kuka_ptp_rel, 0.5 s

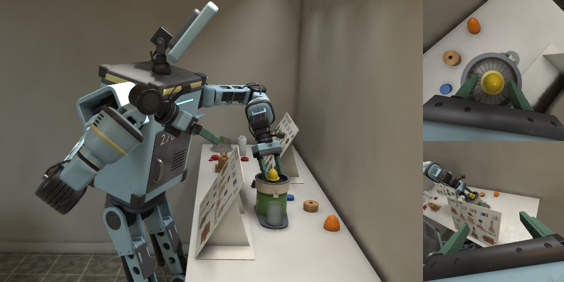R joints 36 64 15 136 -73 78 -4, 346 -253 424, 43 71 -56, 86 -52 0, 110. L joints 98 64 -102 132 -121 59 45, 405 214 171, 38 -24 -89, -53 -85 1, 64. Torso joints 496. Base. Camera 868 -1244 714, -43 86 -26, 89 45 1

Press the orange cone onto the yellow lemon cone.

L: PTP_REL {A1 0.60, A2 0.17, A3 0.52, A4 0.32, A5 1.02, A6 0.59, A7 -0.28}
L: GRIP(77.3)
